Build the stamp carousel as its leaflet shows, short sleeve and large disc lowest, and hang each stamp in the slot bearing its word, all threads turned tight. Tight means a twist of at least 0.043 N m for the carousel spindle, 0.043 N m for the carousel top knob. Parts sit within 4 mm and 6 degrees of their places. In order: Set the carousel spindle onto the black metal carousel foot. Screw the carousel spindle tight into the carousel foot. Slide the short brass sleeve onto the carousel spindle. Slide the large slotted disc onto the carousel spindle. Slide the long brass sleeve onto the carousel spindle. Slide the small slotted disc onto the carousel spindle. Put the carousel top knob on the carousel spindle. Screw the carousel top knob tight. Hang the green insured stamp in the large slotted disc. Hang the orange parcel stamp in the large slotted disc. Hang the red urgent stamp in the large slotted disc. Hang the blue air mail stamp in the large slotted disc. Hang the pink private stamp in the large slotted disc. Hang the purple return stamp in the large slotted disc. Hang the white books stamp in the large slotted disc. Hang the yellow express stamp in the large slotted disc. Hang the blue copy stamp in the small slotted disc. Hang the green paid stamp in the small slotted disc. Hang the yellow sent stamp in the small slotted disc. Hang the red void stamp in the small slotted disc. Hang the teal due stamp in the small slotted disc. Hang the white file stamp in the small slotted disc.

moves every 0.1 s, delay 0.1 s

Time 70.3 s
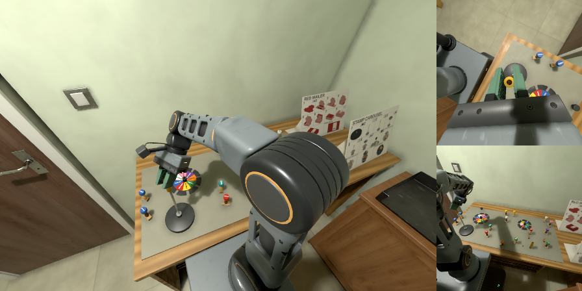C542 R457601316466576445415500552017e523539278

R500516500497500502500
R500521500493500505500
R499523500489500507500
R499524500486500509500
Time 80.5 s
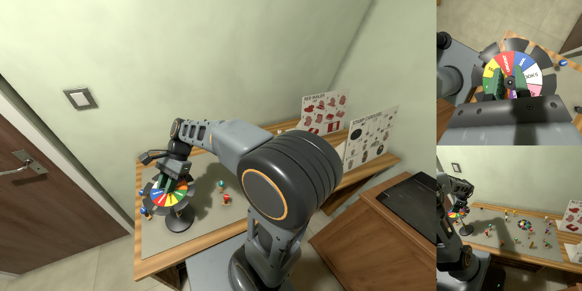C542 R457607316466577446415500552021e522539280

R500510500
R500515501496500502500
R500519501491500505500
R500523501486500509500
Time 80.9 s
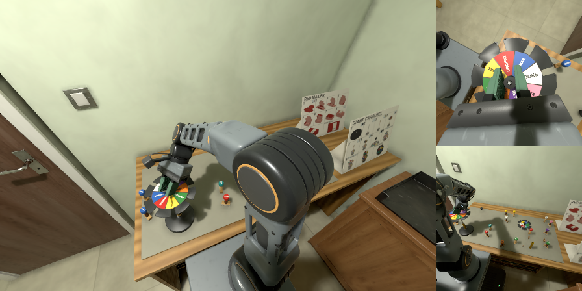C542 R457612316465574442415500552021e520539282

R500524501483500512500
R500524501482500512500
R500525500484500510500
R499527500489500506500
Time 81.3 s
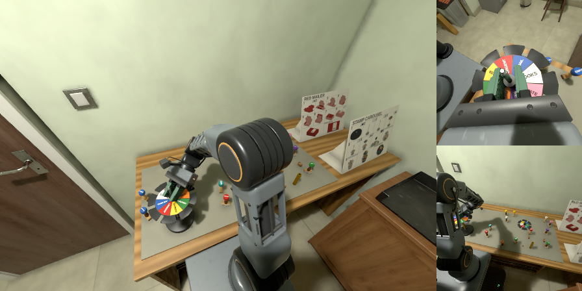C542 R457623316454550426415499552021e514543295

R499528500495500503500
R500524500
R499519500500500500500
R499512500
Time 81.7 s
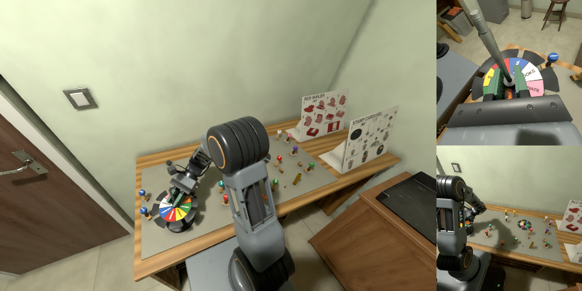C542 R457634317452543423415500552020e509548306

R499507500500500500520
hold
hold
hold
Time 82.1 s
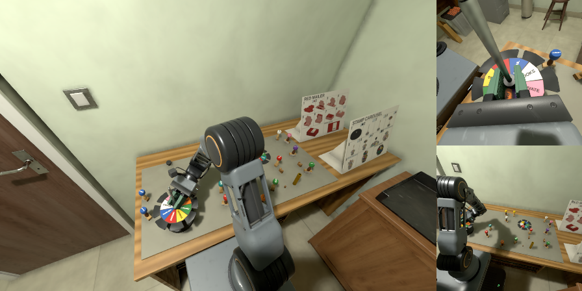C542 R457637317453542423415500552021e507550308

hold
hold
hold
hold
R503498503
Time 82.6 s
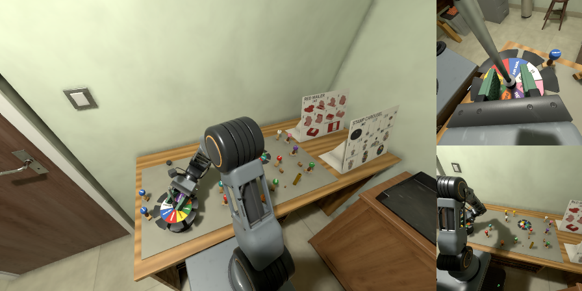C542 R457637317453542423415500552040e507550308

R506496507
R510493512500499500500
R517491516501499500494
R528490518502498499500
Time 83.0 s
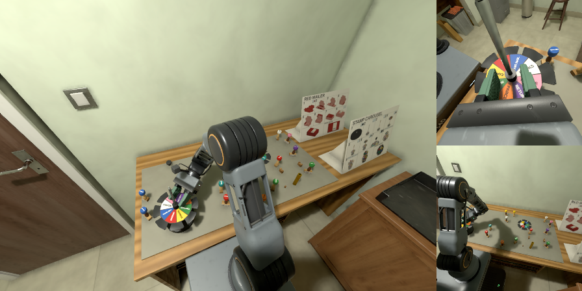C542 R460635321453543423414500552040e509550309

R540489517502496498500
R549489515503494498500
R555490514504493498500
R558490514505493497500
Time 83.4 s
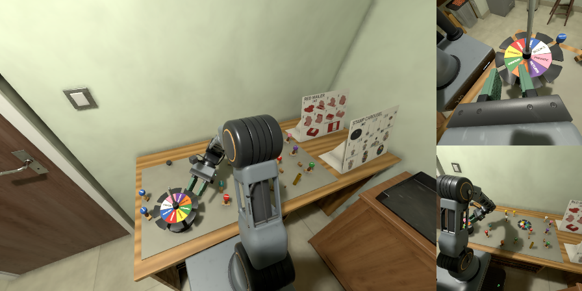C542 R479630328459547422411499546034e516548308

R559490514505493497500
R558491514504493497500
R558492515504493497500
R558493515505493498500
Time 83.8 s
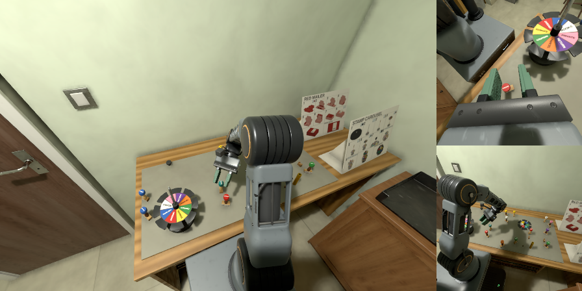C542 R504626335468554422407500538034e524546307

R558493515505492498500
R558494516505492497500
R558495516505493497500
R558495516506493498500
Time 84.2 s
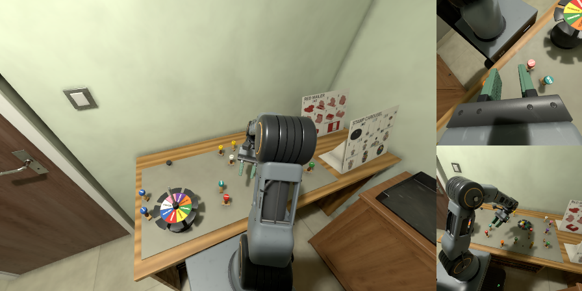C542 R530623342477561424404500528034e532547308

R559494516506493498500
R558498516505493498500
R556504516505493499500
R555512516505493499500
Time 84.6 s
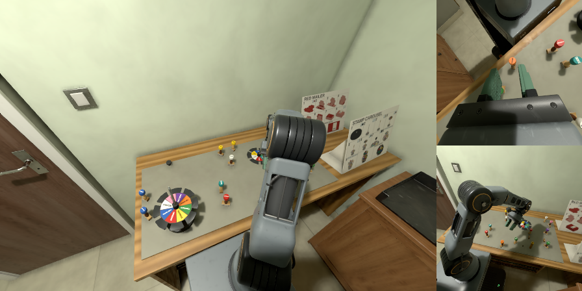C542 R555621349486567427402500519034e539550311

R555519517505493499500
R554523517505493499500
R553525516505494498500
R551525515504494499500
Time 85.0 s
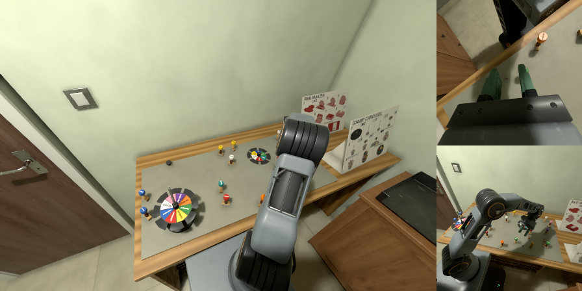C542 R579629356493573432400499510034e549557319

R546523514504494499500
R535517511503495499500
R522511507503497499500
R510506504
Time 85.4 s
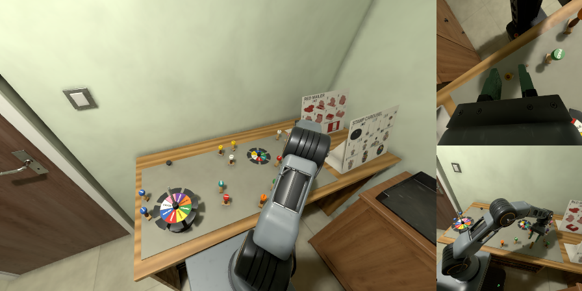C542 R597638361498576435400500503034e558568325

R503502501
hold
hold
R499507498
R498514495
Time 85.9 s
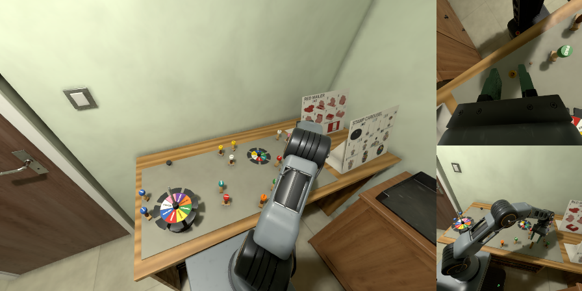C542 R598639362499577436400500502034e559569326

R498518493
R499520494
R499517497
R500511499
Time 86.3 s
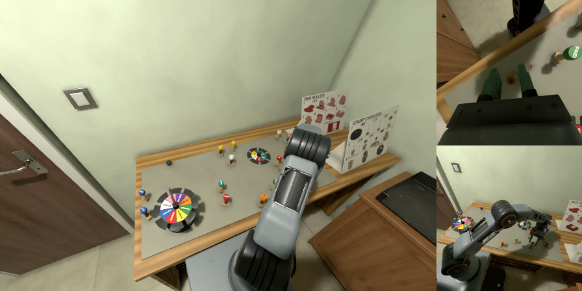C542 R598646359499577436400500502034e560570326

R500505499
hold
hold
R500500500500500501466
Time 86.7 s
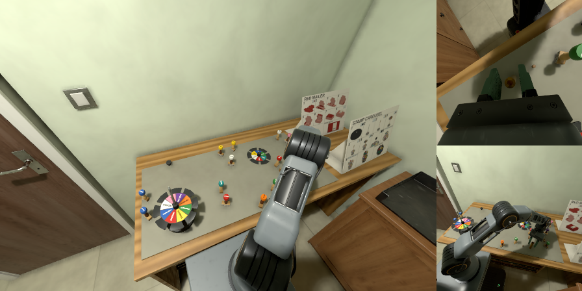C542 R598649359499577436400500502034e560571326

hold
hold
hold
hold
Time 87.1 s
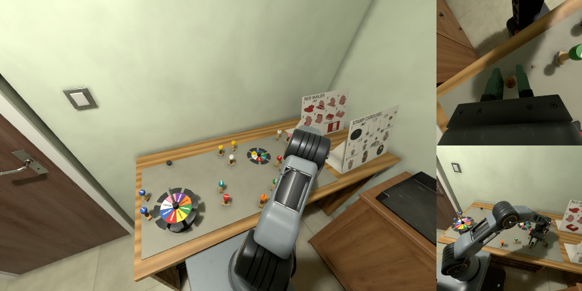C542 R598649359498577436400499502022e561571326

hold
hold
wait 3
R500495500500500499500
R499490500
